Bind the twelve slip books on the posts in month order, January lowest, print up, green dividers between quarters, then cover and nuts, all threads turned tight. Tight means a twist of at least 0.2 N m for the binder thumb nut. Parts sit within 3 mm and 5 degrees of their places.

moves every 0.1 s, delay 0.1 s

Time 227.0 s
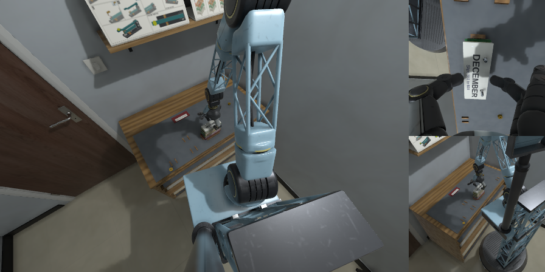C560 R515699392500600500442500581054t500460663i530622660m500538665r470622659e530523350

R485481509r500501499
R473487517i500503497
R462495523
R453500528i500504496
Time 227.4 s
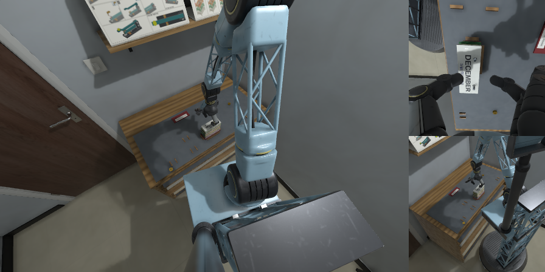C560 R508692396500600500442500581055t500460663i530622660m500538665r470624657e527520347

R449501530
R448503531
R448508532i500503497
R448517532
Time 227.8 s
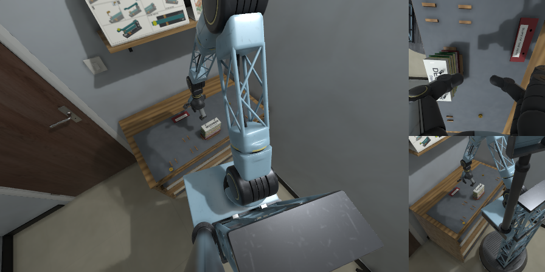C560 R484693410500600500442501581055t500460663i530622660m500538665r470625657e513530355

R449525531
R450531531
R453532529i500503497
R461529523
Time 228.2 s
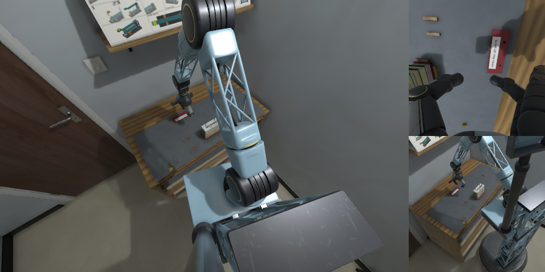C560 R462703424501600499442501581055t500460663i530621660m500538665r470625657e499546365

R472523517
R485514510i500503497
R494506504
R499501501i500503497
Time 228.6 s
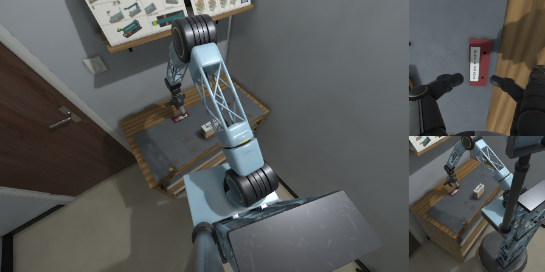C560 R452712430501600499442501581055t500460663i530620661m500538665r470625657e494554369

R500500500i500503497
Ri500503497
Ri500506494
hold
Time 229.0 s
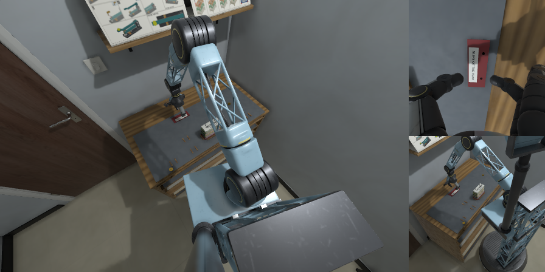C560 R452712430500600500442500581055t500460663i530617663m500538665r470625657e494555369

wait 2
R500505500
R499513501
R499525501
R500533500
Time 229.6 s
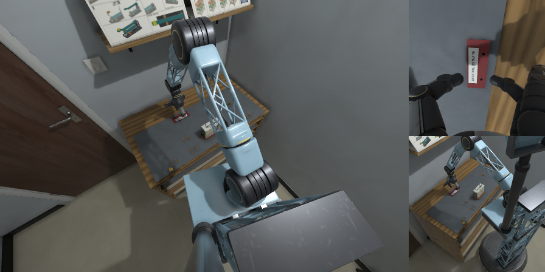C560 R451715430500600500442500581055t500460663i530619662m500538665r470625657e493556370

R501528500
R501518500t500502497m500498497
R500509499t500505495m500495495
R500506499
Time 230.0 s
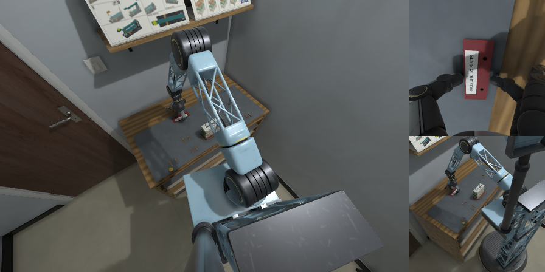C560 R452726430500600500442500581054t500460662i530619662m500537665r470625657e491564374

Rm500496497
Rt500501500m500501500
Rt500499504i500505496m500498500r500498502
Rt500501504i500501499m500495499r500493506
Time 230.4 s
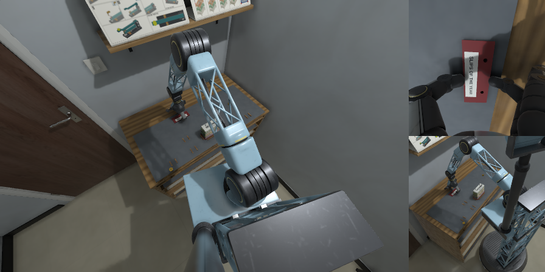C560 R451727430500600500442500581048t500463658i530619662m500534661r470625657e490565374

Ri500498502
R500496500t500501501i500495504m500496499r500492506
R501489500i500496503r500492506
R503473499t500503498i500497502m500495498r500492506
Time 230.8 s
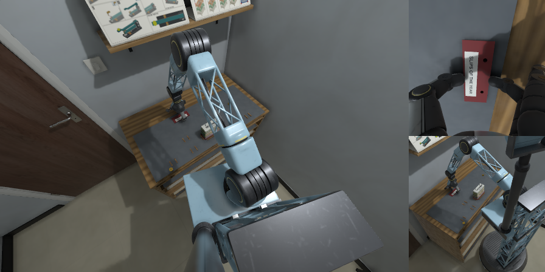C560 R451726430500600500442500581047t500463662i530617664m500533661r470618663e490564374

R507458496t500505495i500496503m500494498r500492505
R518448489i500494504r500492505
R531446481i500493505r500492505
R541448475r500492505
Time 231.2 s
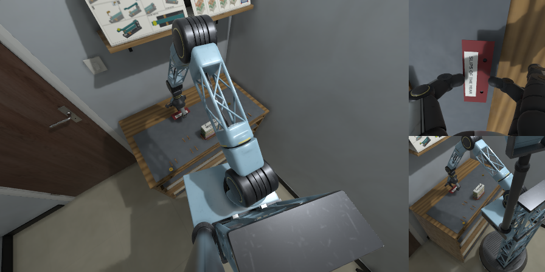C560 R455711428500600500442499581047t500463660i530612668m500534661r470608670e496552368

R548453471i500496503m500493497r500492504
R552465468i500499501r500495502
R555478467i500501499r500496502
R556491466r500496502
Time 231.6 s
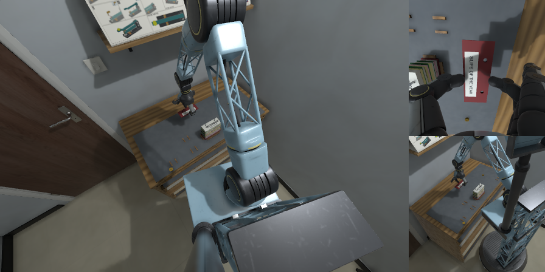C560 R477690414499600501442499581048t500463659i530606671m500534661r470598675e514528352

R556499466
R555503466
R554504468
R546504472
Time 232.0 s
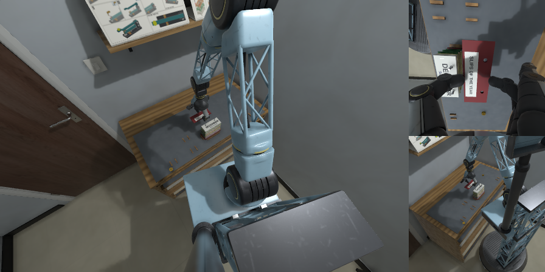C560 R498690402499600501442499581048t500463659i530603673m500534661r470595676e523522347

R536503478
R521503486
R510501494
R503500499
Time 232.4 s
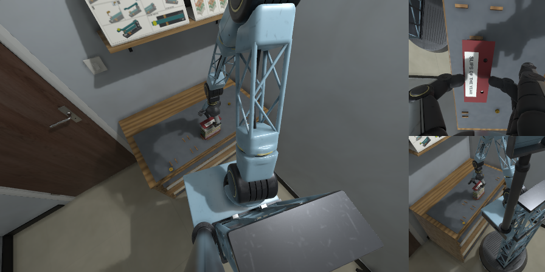C560 R514691392499600500442499581048t500463659i530603673m500534661r470595677e531518344

hold
hold
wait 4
R499501500
R499502500
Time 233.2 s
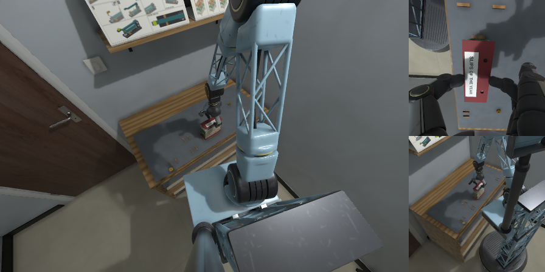C560 R515691392500600500442500581048t500463659i530603673m500534661r470595677e531518344

R500503500
R500505500
R500507499
R500508499
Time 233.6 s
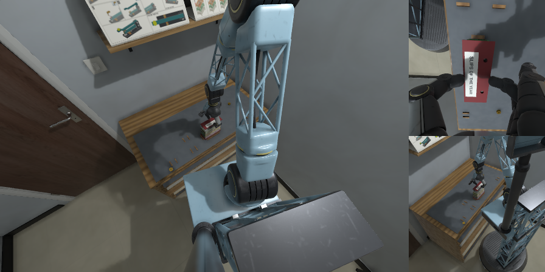C560 R514693392500600500442500581048t500463659i530603673m500534661r470595677e530519346

R500508500
R500508500
R500508500
R500507500t500503498i500504498m500494498
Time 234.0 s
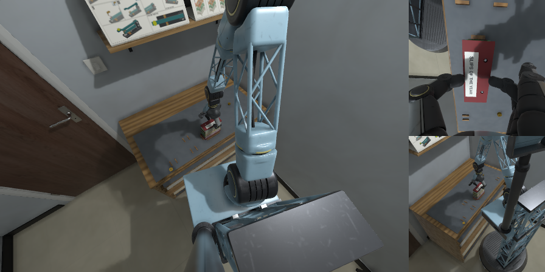C560 R514696392500600500442500581048t500463659i530603673m500534661r470595677e530521348

R500504500t500501499i500501499m500498499
R500500500t500500501i500499500m500500501
Rt500499501i500499501m500501501
R500498500t500499502i500496502m500502502
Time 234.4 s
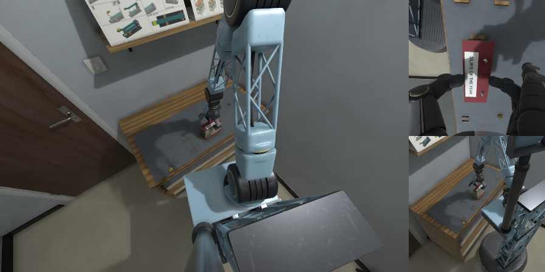C560 R514698392500600500442500581048t500463659i530603673m500534661r470595677e529523350

Rt500497504i500506496m500503504r500511494
Ri500514490r500517491
Ri500515490m500502502r500519489
Ri500514489r500516489
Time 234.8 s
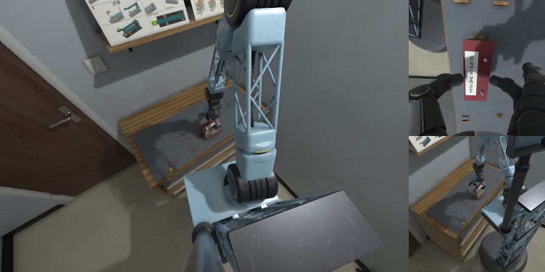C560 R514698392500600500442500581054t500460663i530611668m500537665r470607670e529522350

R500499500t500503496i500511491m500499497r500515488
R500494499t500508494m500495495
R501490500t500511494m500492495
R502491502500499500500t500510497m500490497
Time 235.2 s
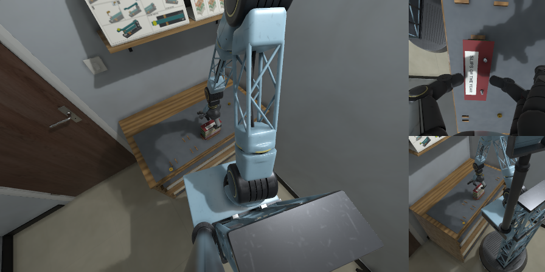C560 R514697392500600500442500581050t500463661i530623658m500536663r470623659e529522349

R504495507500497500500t500497503i500499500m500500501r500499500
R510498518500491500500t500498499i500494505m500497498r500494505
R518500530500485500500t500494500i500501499m500498500r500501500
R526500542500480500500t500500499m500496500
